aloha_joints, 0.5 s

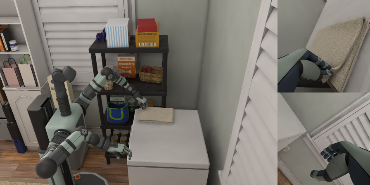R joints 155 66 62 137 72 14 -28, 459 -260 187, 38 -5 -92, 92 9 37, 44, tips 12 11 105, 17 68 105, 4 68 105, -10 68 102. L joints 141 18 -43 101 -47 -4 -43, 510 425 36, 12 8 -99, -94 34 -9, 1, tips 13 -30 106, 18 -43 106, 3 -44 106, -11 -39 102. Torso joints 585. Camera 641 -1144 1127, -9 85 -51, 100 9 -3
[2.456, 0.308, -0.757, 1.757, -0.829, -0.062, -0.755, 0.01, 0.013, -0.030, 0.106, 0.018, -0.043, 0.106, 0.003, -0.044, 0.106, -0.011, -0.039, 0.102, 2.702, 1.157, 1.088, 2.395, 1.253, 0.251, -0.483, 0.54, 0.012, 0.011, 0.105, 0.017, 0.068, 0.105, 0.004, 0.068, 0.105, -0.010, 0.068, 0.102, 0.585]

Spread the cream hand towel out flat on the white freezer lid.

[2.470, 0.299, -0.759, 1.749, -0.827, -0.079, -0.740, 0.00, 0.015, -0.057, 0.095, 0.016, -0.029, 0.099, 0.004, -0.034, 0.102, -0.011, -0.039, 0.102, 2.702, 1.157, 1.088, 2.395, 1.253, 0.251, -0.483, 0.54, 0.012, 0.011, 0.105, 0.017, 0.068, 0.105, 0.004, 0.067, 0.105, -0.010, 0.068, 0.102, 0.585]
